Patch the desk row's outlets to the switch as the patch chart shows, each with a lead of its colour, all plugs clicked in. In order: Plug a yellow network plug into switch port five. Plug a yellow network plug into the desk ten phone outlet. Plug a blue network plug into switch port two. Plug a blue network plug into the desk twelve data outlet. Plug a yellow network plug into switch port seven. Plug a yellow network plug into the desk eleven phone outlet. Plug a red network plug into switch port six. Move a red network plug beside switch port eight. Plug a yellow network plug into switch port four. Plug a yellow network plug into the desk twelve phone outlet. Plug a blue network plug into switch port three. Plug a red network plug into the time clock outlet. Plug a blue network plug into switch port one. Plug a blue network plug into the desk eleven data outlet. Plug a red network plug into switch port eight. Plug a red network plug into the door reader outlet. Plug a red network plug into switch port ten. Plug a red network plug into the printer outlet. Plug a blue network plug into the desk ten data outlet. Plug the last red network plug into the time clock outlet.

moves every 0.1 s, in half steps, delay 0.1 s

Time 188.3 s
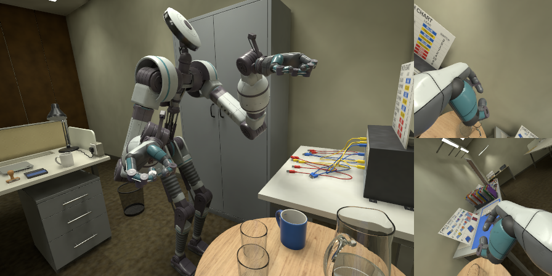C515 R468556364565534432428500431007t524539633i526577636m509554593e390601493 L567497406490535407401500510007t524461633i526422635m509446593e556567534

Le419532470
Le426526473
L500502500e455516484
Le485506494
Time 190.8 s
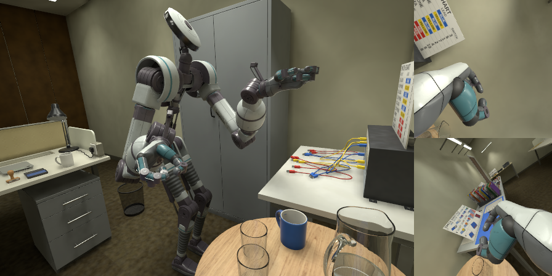C515 R481556365570534437433500426007t524539633i526577636m509554593e396601488 L577497415496483402400500504007t524461633i526422635m509446593e551582556

B500500552
B500500559
B500500565
B500500570
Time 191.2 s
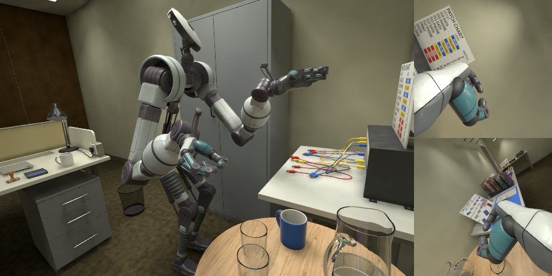C515 R514556373579534449446500416007t524539633i526577636m509554593e411601480 L601497438513483402401500487007t524461633i526422635m509446593e551582574

L500500500 B500500575
B500500578
B500500580
B500500580
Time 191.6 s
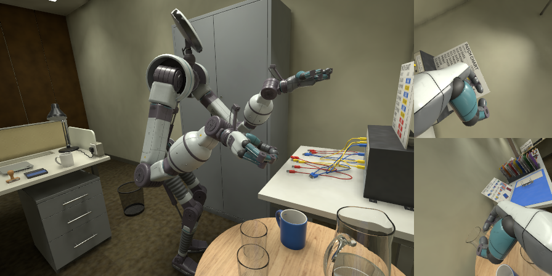C515 R557556393588534469467500406007t524539633i526577636m509554593e433601473 L627497476535483408406500465007t524461633i526422635m509446593e547582598

B500500580
B500500579
B500500576
B500500572
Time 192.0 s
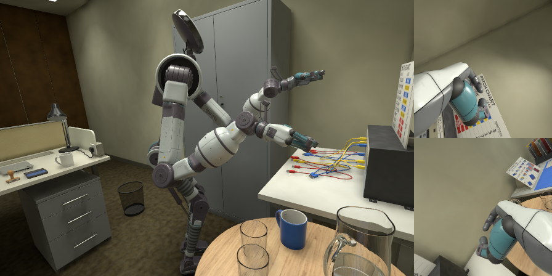C515 R596556424593534491490500400007t524539633i526577636m509554593e456601472 L643497521556483419418500443007t524461633i526422635m509446593e537582620

B500501568
B500501563
B500500556
B500500548
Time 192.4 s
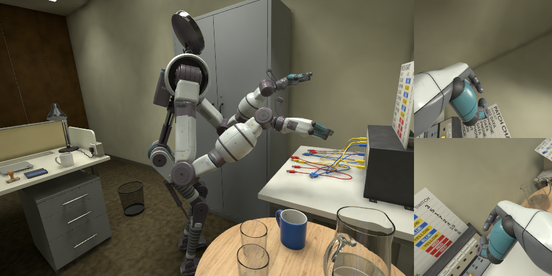C515 R622556456593534510510500401007t524539633i526577636m509554593e474601475 L649497561571483432431500428007t524461633i526422635m509446593e525582636

B500500540
B500500532
B500500523
B500500513
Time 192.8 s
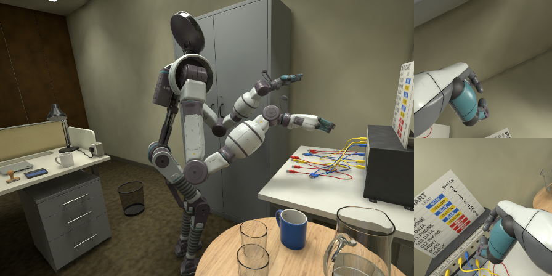C515 R633556477592534520522500402007t524539633i526577636m509554593e483601478 L648497584578483440439500420007t524461633i526422635m509446593e518582643

hold
hold
hold
R502502501
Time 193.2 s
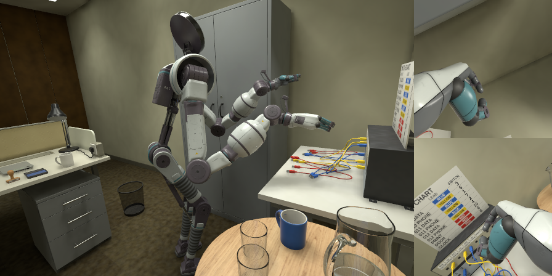C515 R634556479591534522523500403007t524539633i526577636m509554593e484601478 L648497586579483441441500420007t524461633i526422635m509446593e517582643

R503508502499498504500
R507518505499496509500e506500499
R513528506496492512500e509500501
R516538509496490517500e514498498
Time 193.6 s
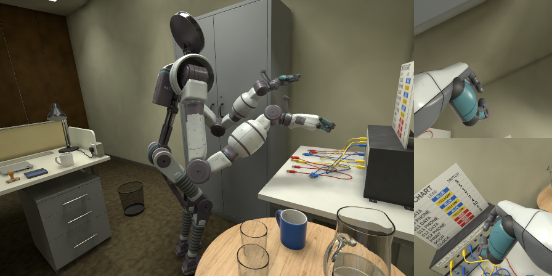C515 R635559480589538524526500403007t524539633i526577636m509554593e485601478 L648497587579483442441500419007t524461633i526422635m509446593e517582643

R517546514495486521500e516498494
R517556517494480525500e519496494
R518562520494476530500e523496492
R516568526493472531500e527494489
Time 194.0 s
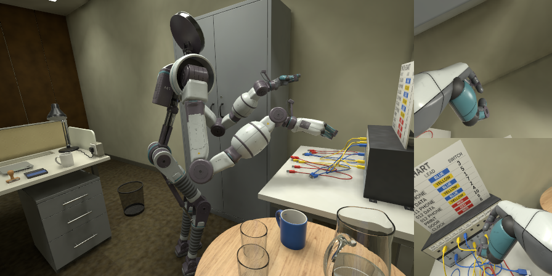C515 R639571484578554532537502407007t524539633i526577636m509554593e489601477 L648497587579483442441500419007t524461633i526422635m509446593e517582643

R513570531492468533500e528494488
R509568533492462533500e531492487
R505566535494456533500e532490488
R498564538495452531500e534490487
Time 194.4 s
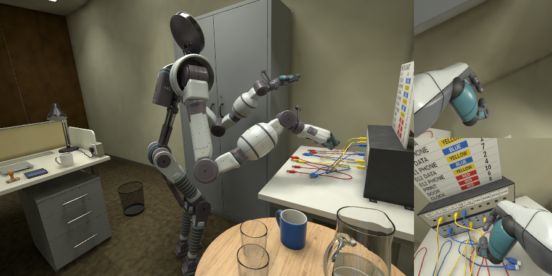C515 R640587491552572546559509420007t524539633i526577636m509554593e495599475 L648497587579483442441500419007t524461633i526422635m509446593e517582643

R491556540497448529500e535488485
R486550541499444526500e536488486
R484538540500440522500e538488487
R479530537503438517500e536486486
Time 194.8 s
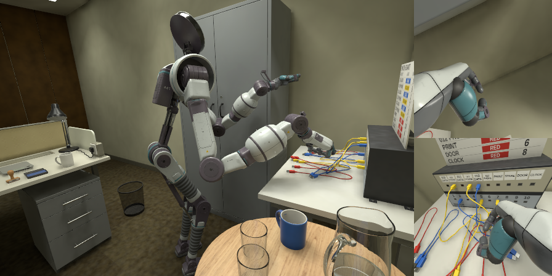C515 R637600501515580558583522448007t524539633i526577636m509554593e503597472 L648497587579483442441500419007t524461633i526422635m509446593e517582643

R476518534506438512500e535486488
R474506531510438507500e535486488
R473500525513440502500e532486488
R476492520514442498500e532486488
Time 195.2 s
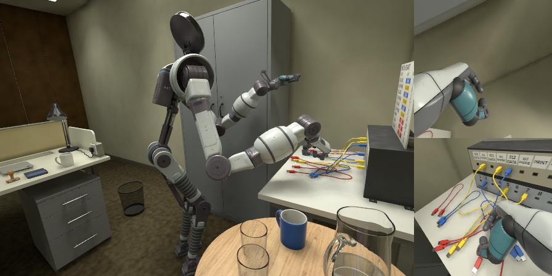C515 R630603509481577561595529492007t524539633i526577636m509554593e510594470 L648497587579483442441500419007t524461633i526422635m509446593e517582643

R478484514516446494500e531486490
R479482510519450491500e528488491
R481478506518454488500e526488491
R483478503518458488500
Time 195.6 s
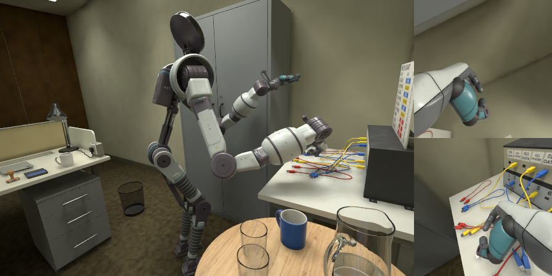C515 R624600512462572558592522533007t524539633i526577636m509554593e516592468 L648497587579483442441500419007t524461633i526422635m509446593e517582643

R486478500518464488500
R488480496516470487500
R491480496515476489500e515492493
R495484497513482492500e512492494
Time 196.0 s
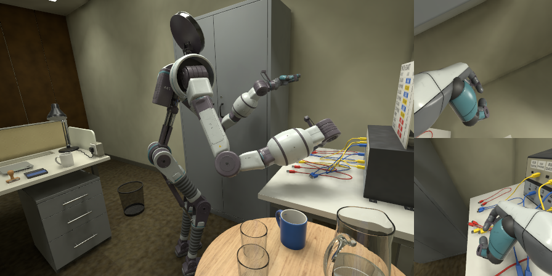C515 R621595512455570556581507558007t524539633i526577636m509554593e519590467 L648497587579483442441500419007t524461633i526422635m509446593e517582643

R497490498509488494500e509494497
R498494499505492496500
hold
hold
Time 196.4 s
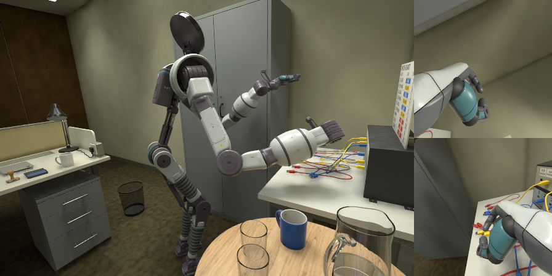C515 R620593511453568556576500565007t524539633i526577636m509554593e521589466 L648497586579483442441500419007t524461633i526422635m509446593e517582643

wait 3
R499500502
hold
hold
R502520501
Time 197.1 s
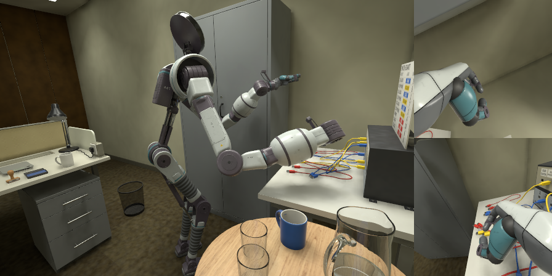C515 R620593512453568556576500565007t524539633i526577636m509554593e521589466 L648497587579483442441500419007t524461633i526422635m509446593e517582643

R502544501
R500566500
R501578498t500499500i500501500
R501576498t500498500i500502500
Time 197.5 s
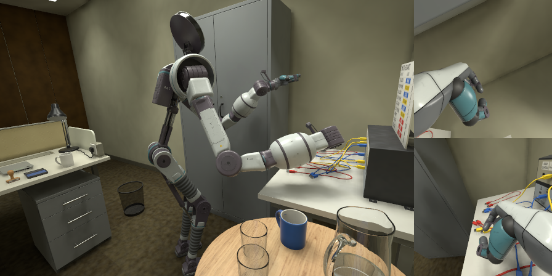C515 R620603512452568556576500565007t524539633i526577636m509554593e519591468 L648497587579483442441500419007t524461633i526422635m509446593e517582643

R500564500
R499548502
R500534500
R501518498
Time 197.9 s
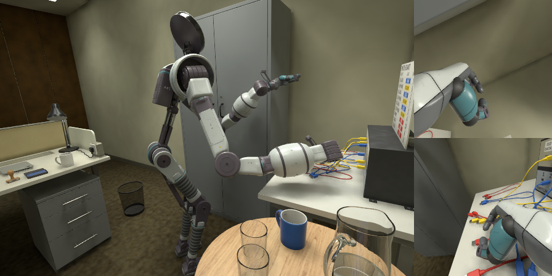C515 R620616512452568556576500565009t524537633i526579636m509554593e518592470 L648497587579483442441500419007t524461633i526422635m509446593e517582643

R500506500
hold
hold
R492500504
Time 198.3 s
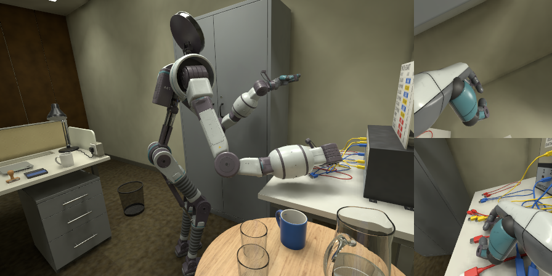C515 R620618512453568556576500565009t524537633i526579636m509554593e517592470 L648497586579483442441500419007t524461633i526422635m509446593e517582643

R487504508500502500500
R486512510
R489516509
R494514505
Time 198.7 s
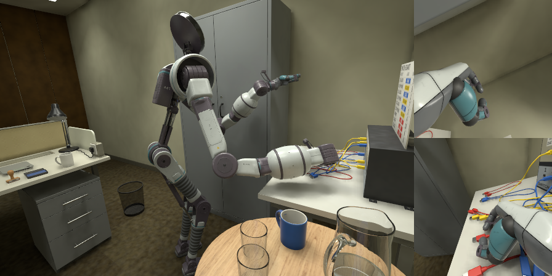C515 R618619513453568556577500564009t524537633i526579636m509554593e514594471 L648497587579483442441500419007t524461633i526422635m509446593e517582643

R496510502
hold
hold
Rt500503500i500498500
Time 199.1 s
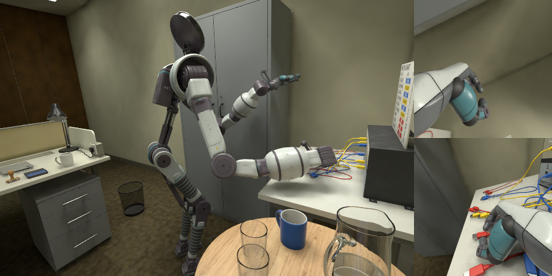C515 R617621514453568556577500564009t524537633i526579636m509554593e514594471 L648497587579483442441500419007t524461633i526422635m509446593e517582643

Rt500506500i500494500
hold
Ri501494500
Rt501501499i501496498
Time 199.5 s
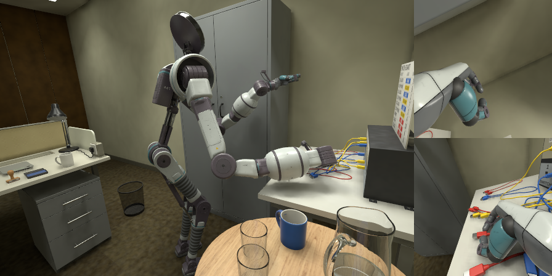C515 R617621514453568556577500564002t524542634i526575636m509554593e514594471 L648497587579483442441500419007t524461633i526422635m509446593e517582643

Rt501509495i502489494m500500497
Rt502517491i503483490m500499496
Rt503519490i504481490m500500496
Rm500500496
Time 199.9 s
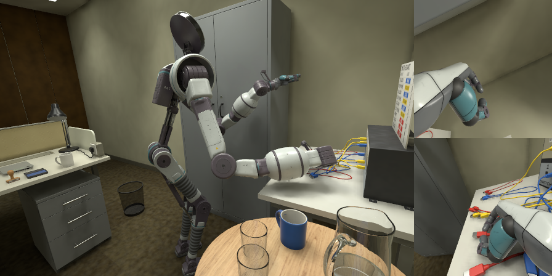C515 R617621514453568556577500564000t525542633i527572635m509553589e513594471 L648497587579483442441500419007t524461633i526422635m509446593e517582643

Rt502519490m500500496
Ri504482489m500500496
Rm500500496
hold
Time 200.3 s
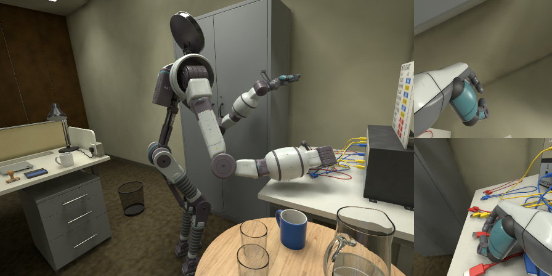C515 R617621514453568556577500564000t525542633i527572635m509554584e513594471 L648497587579483442441500419007t524461633i526422635m509446593e517582643

Rm500500496
hold
hold
Rm500502499
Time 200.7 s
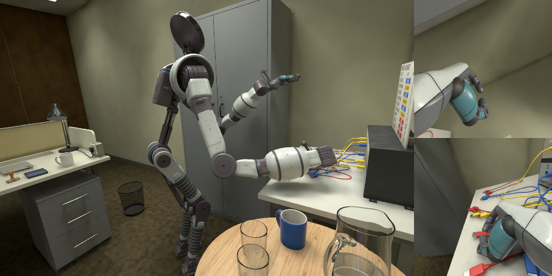C515 R617621514453568556577500564001t525542633i527572635m509555579e514594471 L648497587579483442441500419007t524461633i526422635m509446593e517582643

hold
R501498498
R508480496500502500500
R515456489500504500500e509496497
R518448481498522499500e486504502
R517454480498544499500
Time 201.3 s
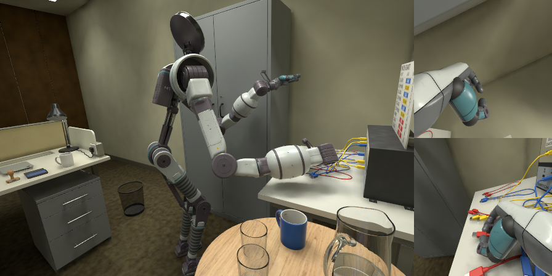C515 R619615512455568558579500561001t525542633i527572635m509556579e513594471 L648497587579483442441500419007t524461633i526422635m509446593e517582643

R512462479500556500500
R509468480501560498500
R510474482500560497500
R510476485498560499500e433532551
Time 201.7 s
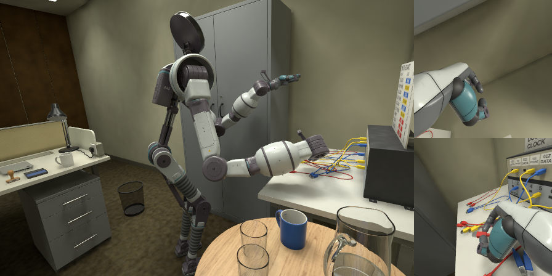C515 R623607508483569570597500524001t525542633i527572635m509556579e499599476 L648497586579483441441500420007t524461633i526422635m509446593e517582643

R510478485498560499500e441532564
R509480487498560499500e450530572
R509482487498560499500e453524564
R509484487497560500500e450512533
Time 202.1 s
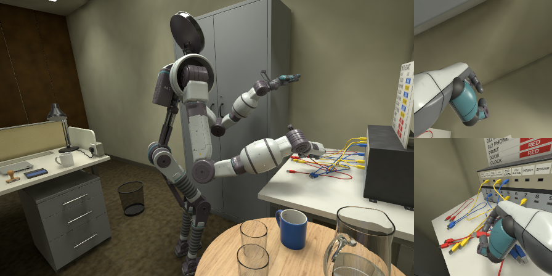C515 R627602504515570570598500479001t525542633i527572635m509556579e488605489 L648497587579483441441500420007t524461633i526422635m509446593e517582643

R510484490497560500500e456504511
R511484491497560500500e468502512
R511488491499560502500e483506525
R515484493498560499500e500508532
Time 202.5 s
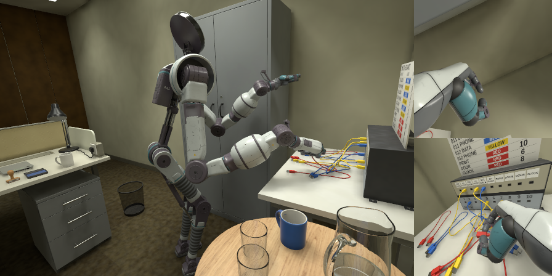C515 R630599501542571556579501439001t525542633i527572635m509556579e481606492 L648497586579483441441500419007t524461633i526422635m509446593e517582643

R515488493497562500500e514510532
R516488494497562500500e531508529
R517488493499560502500e548504519
R520488492498560503500e564498506
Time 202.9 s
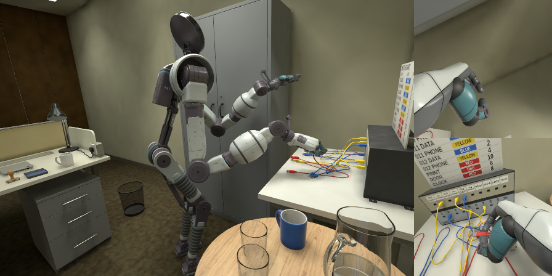C515 R634596498562572532545501410001t525542633i527572635m509556579e487608498 L648497587579483442441500419007t524461633i526422635m509446593e517582643

R522490489498560503500e578496511
R524490490498560503500e590494514
R525492488498560503500e597494536
R528490488498562503500e602494567
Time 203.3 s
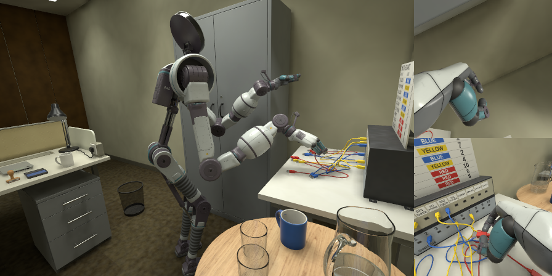C515 R639594494569573502502501400001t525542633i527572635m509556579e504607502 L648497586579483442441500419007t524461633i526422635m509446593e517582643

R530492489499562504500e605488583
R532494488499560504500e606480582
R539496486500560503500e609470574
R543500484500560503500e613460565
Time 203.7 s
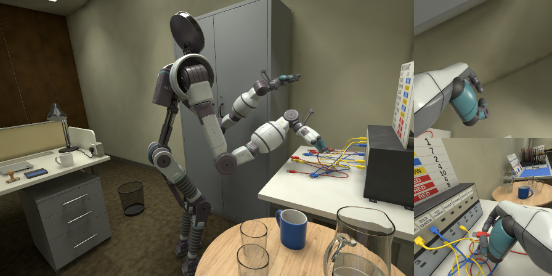C515 R645592490562574472458501409001t525542633i527572635m509556579e526603518 L648497587579483442441500419007t524461633i526422635m509446593e517582643

R559512478500550503500
R575530472500534503500
R576546475500518503500
R565554484
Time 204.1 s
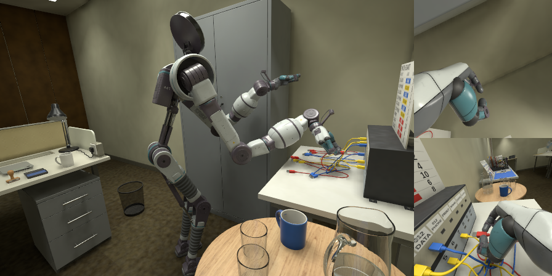C515 R659597484549575455431500427001t525542633i527572635m509556579e546593526 L648497587579483442441500419007t524461633i526422635m509446593e517582643

R551546487
R539530486
R524516490t502520489i504481489m500500499
hold
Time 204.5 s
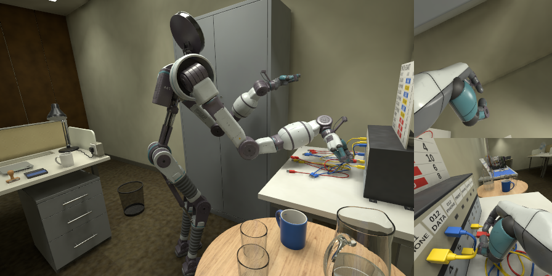C515 R669605481548575454431500428001t525542633i527572635m509556579e552590526 L648497587579483442441500419007t524461633i526422635m509446593e517582643

hold
hold
hold
hold
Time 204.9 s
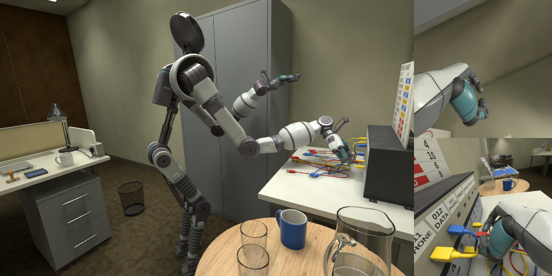C515 R669605481548575455431501428001t525542633i527572635m509556578e552590526 L648497587579483442441500419007t524461633i526422635m509446593e517582643

hold
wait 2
R505506496500502503500
R509508494503504507500
R512510494504506508500
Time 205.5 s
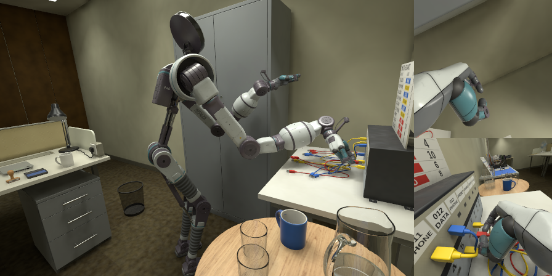C515 R670606481547576455430501428001t525542633i527572635m509556578e553589526 L648497587579483442441500419007t524461633i526422635m509446593e517582643

R512512494504508508500
R510512492
R511508491
R511508488
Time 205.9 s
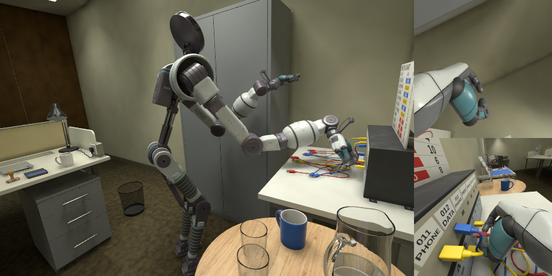C515 R671606480544578456428501430001t524542633i527572636m509556578e557586527 L647497587579483442441500419007t524461633i526422635m509446593e517582643

R511510488
R510510490
hold
hold
R509512491499504504500
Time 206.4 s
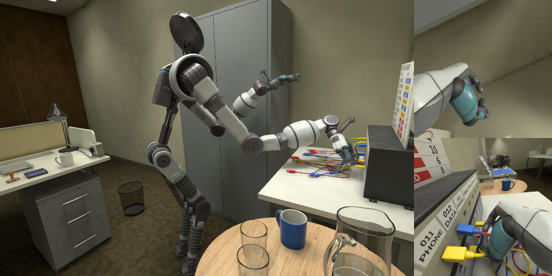C515 R672606480544578456429501430001t523543633i527572636m509556578e557586526 L647497587579483442441500419007t524461633i526422635m509446593e517582643

hold
R506512492
R503512495
R500510497
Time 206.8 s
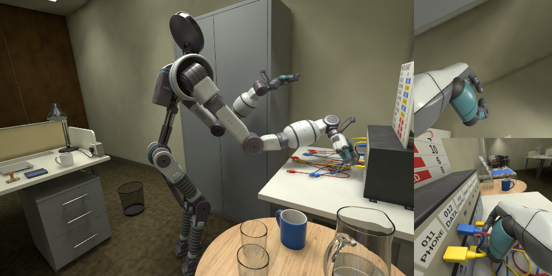C515 R672606479543578456428501431001t524543633i527572636m509556578e558586527 L647497587579483442441500419007t524461633i526422635m509446593e517582643

R497510500
R496510502
hold
hold
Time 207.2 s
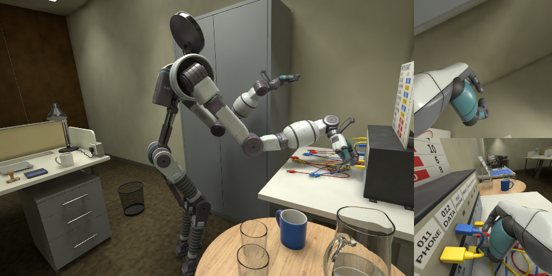C515 R671607480543579455428500431001t524543633i527572636m509556578e557586527 L648497587579483442441500419007t524461633i526422635m509446593e517582643

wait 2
R501508498
R502510497
R506510495
R510508492
R511508491
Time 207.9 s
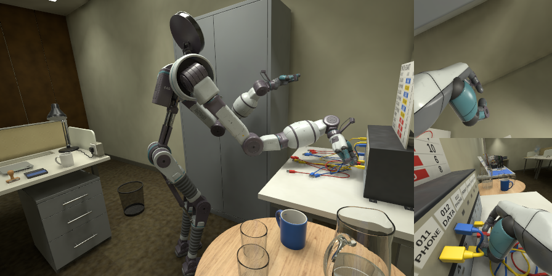C515 R671607480543579455428500431001t524543633i527572636m509556578e558586527 L647497587579483442441500419007t524461633i526422635m509446593e517582643

hold
R507510493499502502500
hold
R506512495
hold
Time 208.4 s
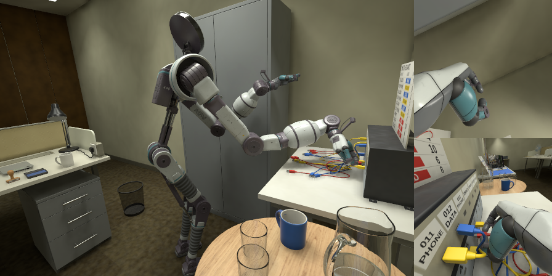C515 R672606479544578456428501431001t523543633i527572636m509556578e558586527 L647497587579483442441500419007t524461633i526422635m509446593e517582643

R502512497
R500512500
R496512502
R496510502
hold
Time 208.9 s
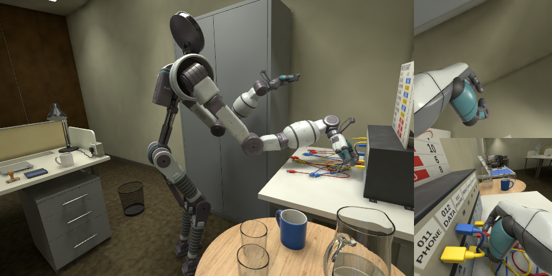C515 R671607480543578455427501431001t524543633i527572636m509556578e557586527 L648497587579483442441500419007t524461633i526422635m509446593e517582643

hold
R494492501e500500493
R490478500
R487474494
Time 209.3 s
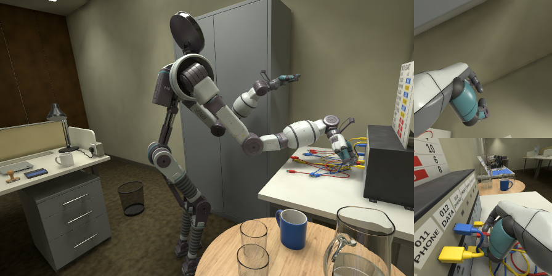C515 R670605480543579455427500431001t524543633i527572636m509556578e557586526 L648497587579483442441500419007t524461633i526422635m509446593e517582643

R485478487
R484480484
R483482483
R478486475
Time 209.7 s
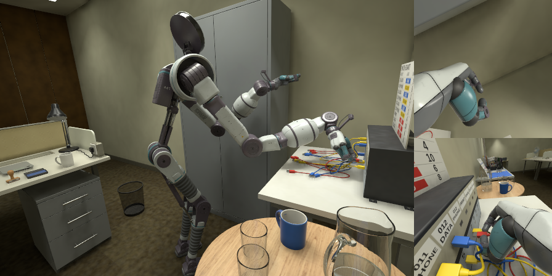C515 R667600477542579455427500431001t524543633i527572636m509556578e555588524 L648497587579483441441500420007t524461633i526422635m509446593e517582643

R477490470
R485496480
R495500494
hold
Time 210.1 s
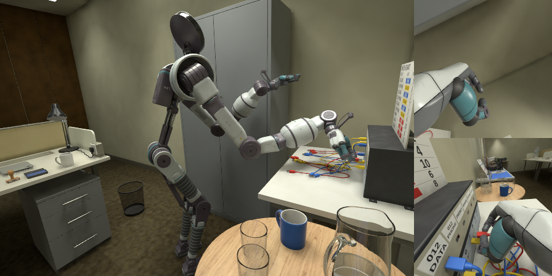C515 R663598473542579455427500431001t524543633i527572636m509556578e552589522 L648497586579483441441500420007t524461633i526422635m509446593e517582643

hold
R500500500
hold
hold
hold
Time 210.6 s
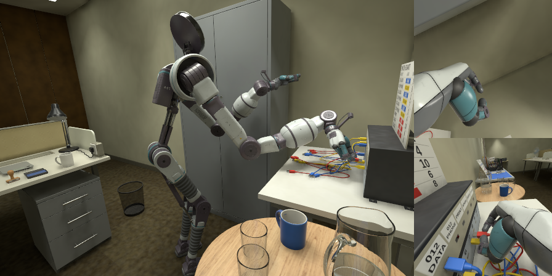C515 R663599473542579455427500432001t524543633i527572636m509556578e552589522 L648497587579483442441500419007t524461633i526422635m509446593e517582643

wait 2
R510504500503500502500
R521508505504500505500e522484520
R526510516505500506500e529480539
R527514528505500506500e527480538
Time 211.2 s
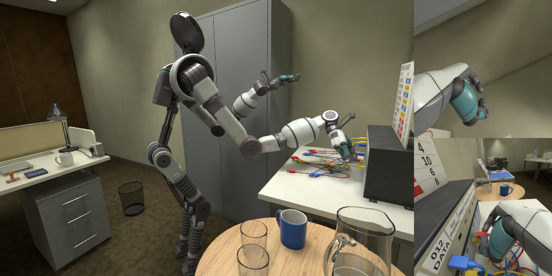C515 R666600473540581457427499432001t524543633i527572636m509556578e556587526 L648497586579483442441500419007t524461633i526422635m509446593e517582643

R524516529503500502500
R518520523
R511524515
R506522509
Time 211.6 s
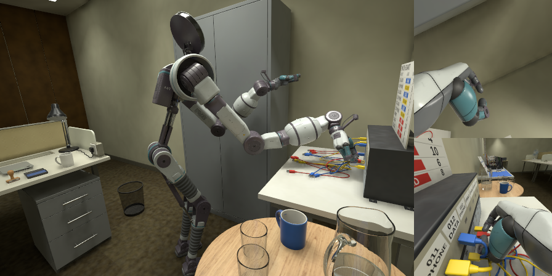C515 R670604479539582458427500432001t524543633i527572636m509556578e560584530 L648497587579483442441500419007t524461633i526422635m509446593e517582643

R502514504
hold
hold
R503508500
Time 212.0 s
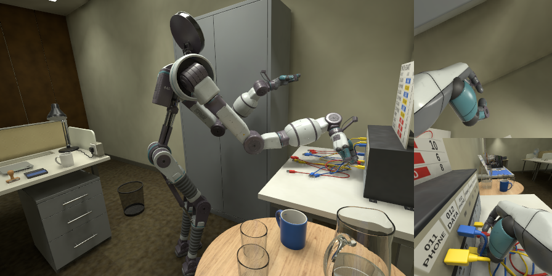C515 R671606480539582459427500432001t524543633i527572636m509556578e559584530 L648497587579483442441500419007t524461633i526422635m509446593e517582643

R506512499
R506510499
hold
hold
